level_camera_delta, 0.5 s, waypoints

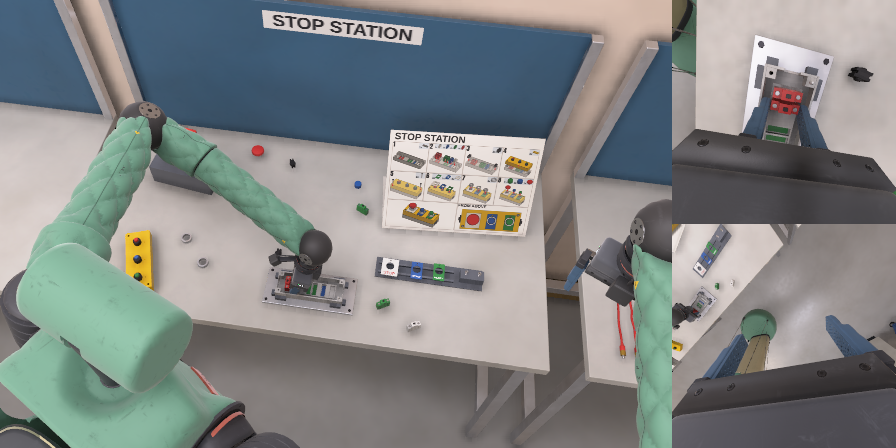R 442 875 424, 0 100 0, 80 0 -59, 110. L -86 1488 773, -26 97 4, 15 0 99, 39. Base. Camera 1525, 1 84 54, 100 -2 0

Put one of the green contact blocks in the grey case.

R500500501500500500500 L512462496500501500500 B500500500
